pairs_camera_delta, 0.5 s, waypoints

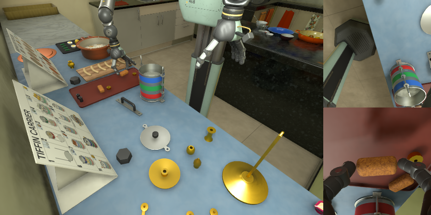R -252 -241 1062, 15 81 57, 57 -54 62, 58, tips 0 -39 145, 23 96 134, 0 36 146, -23 98 134. L 210 -165 603, -2 74 67, -94 22 -27, 126, tips 0 86 139, 23 -84 140, 0 -84 140, -23 -84 140. Base. Camera 1456, 2 -75 -67

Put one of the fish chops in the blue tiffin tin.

R: position x=+2 y=-19 z=-119 rotation rx=-0.2 ry=+2.5 rz=+2.2 grip=-15 thumb thumb_x=+0 thumb_y=+2 thumb_z=+0 index index_x=+0 index_y=-1 index_z=+0 middle middle_x=+0 middle_y=-3 middle_z=+0 ring ring_x=+0 ring_y=-4 ring_z=+3 | L: position x=+0 y=+0 z=+0 rotation rx=+0.0 ry=-0.1 rz=+0.1 thumb thumb_x=+0 thumb_y=+0 thumb_z=-1 index index_x=+0 index_y=-1 index_z=+0 middle middle_x=+0 middle_y=+0 middle_z=+0 ring ring_x=+0 ring_y=+0 ring_z=+0 | base forward=+0 left=+0 turn_left=+0.0
